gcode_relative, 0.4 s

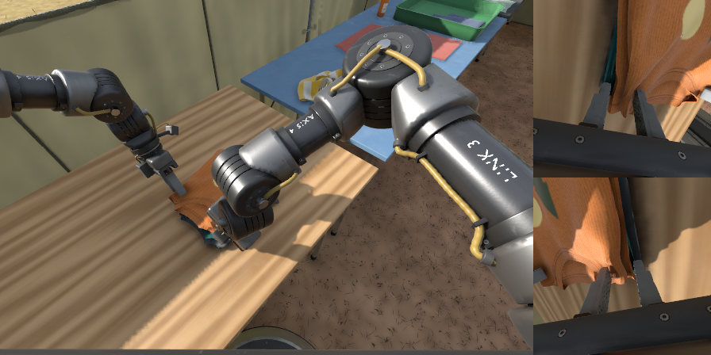R 398 98 849, 30 30 -90, -59 -69 -42, 30. L 518 241 848, -25 -34 -91, -60 -68 42, 30. Base. Head 0 52. Camera 125 0 1402, 62 0 -79, 0 -100 0

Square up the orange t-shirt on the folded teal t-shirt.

T1 G91 G1 X-3.7 Y-3.3 Z0.4
T2 G91 G1 X2.8 Y3.2 Z0.2
